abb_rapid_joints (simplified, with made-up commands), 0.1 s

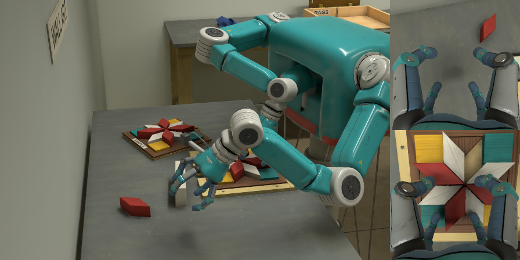R joints 98 3 -87 103 -109 91 89, 314 77 66, 39 -9 -92, -79 -54 -29, 81, tips 0 -47 123, 47 0 123, 0 47 123, -47 0 123. L joints 39 29 3 96 -139 93 -52, 599 308 135, 58 -27 -77, 20 -87 46, 75, tips 0 45 123, 44 0 123, 0 -44 123, -44 0 123. Torso joints 437. Base. Camera 929 1269 759, -31 -85 -42, -93 35 -2
T_ROB_R: MoveAbsJ [98.2,2.8,-87.0,102.8,-109.2,90.8,89.3], v10, fine, tool0;
T_ROB_R: g_MoveTo 80.9;
T_ROB_R: Set_thumb [0.0,-47.0,123.1];
T_ROB_R: Set_index [47.2,0.0,123.2];
T_ROB_R: Set_middle [0.0,47.3,123.3];
T_ROB_R: Set_ring [-46.9,0.0,123.0];
T_ROB_L: MoveAbsJ [39.1,28.9,2.9,96.3,-139.5,93.1,-52.0], v10, fine, tool0;
T_ROB_L: g_MoveTo 75.5;
T_ROB_L: Set_thumb [0.0,44.8,123.4];
T_ROB_L: Set_index [44.1,0.0,122.9];
T_ROB_L: Set_middle [0.0,-44.1,122.9];
T_ROB_L: Set_ring [-44.1,0.0,122.9];
Set_torso [436.5];
Set_base [0.0,0.0,0.0];

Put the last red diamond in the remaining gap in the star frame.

T_ROB_R: MoveAbsJ [99.2,5.8,-86.0,105.8,-108.9,91.1,88.3], v150, fine, tool0;
T_ROB_R: g_MoveTo 81.0;
T_ROB_R: Set_thumb [0.0,-47.3,123.1];
T_ROB_R: Set_index [47.7,0.0,123.2];
T_ROB_R: Set_middle [0.0,47.9,123.2];
T_ROB_R: Set_ring [-47.6,0.0,122.8];
T_ROB_L: MoveAbsJ [41.3,27.3,0.3,93.4,-141.0,91.7,-51.3], v150, fine, tool0;
T_ROB_L: g_MoveTo 76.2;
T_ROB_L: Set_thumb [0.0,44.7,123.4];
T_ROB_L: Set_index [44.4,0.0,122.9];
T_ROB_L: Set_middle [0.0,-44.4,122.9];
T_ROB_L: Set_ring [-44.4,0.0,122.9];
